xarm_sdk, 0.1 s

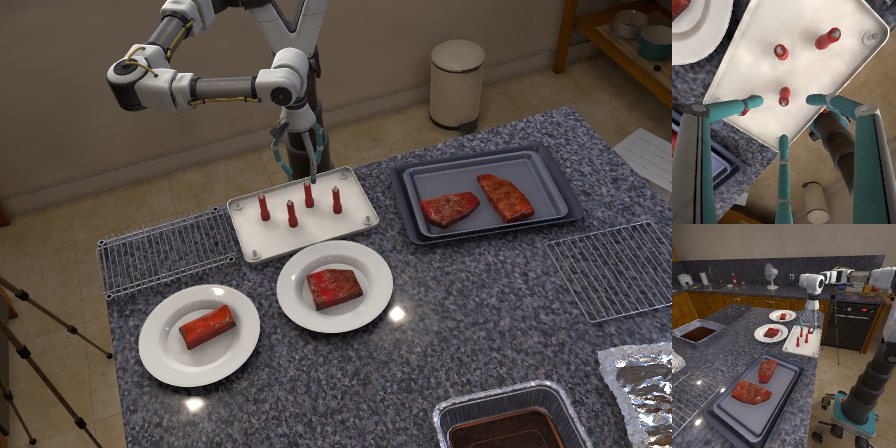R 441 -34 119, 4 2 -100, -96 -27 -4, 70, tips 0 -40 200, 37 21 200, -37 21 200. Base. Camera 1707 -80 1258, -68 6 -73, 16 98 -7
arm.set_servo_cartesian([441.3, -33.7, 119.3, -177.5, 0.5, -74.1])
arm.set_gripper_position(342)
arm.move_thumb(0.0, -40.2, 199.8)
arm.move_index(36.6, 21.1, 199.8)
arm.move_middle(-36.6, 21.1, 199.8)
base.move(0.0, 0.0, 0.0)

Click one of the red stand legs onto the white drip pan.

arm.set_servo_cartesian([447.9, -31.9, 105.7, -179.3, 0.4, -74.1])
arm.set_gripper_position(238)
arm.move_thumb(0.0, -27.7, 199.8)
arm.move_index(25.7, 15.1, 199.8)
arm.move_middle(-25.7, 15.1, 199.8)
base.move(0.0, 0.1, 0.0)
